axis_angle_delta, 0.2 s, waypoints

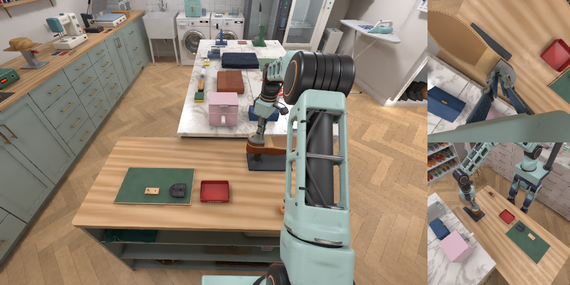R 647 -65 201, 0 -1 -100, -80 60 -1, 8. Base. Camera 2 137 765, 72 1 -69, 2 -100 0

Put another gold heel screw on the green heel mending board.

position: 0.1 -0.1 0.0; rotation: 0.00 0.00 1.00 29.0; gripper: 0.0
base: 0.0 0.0 0.0
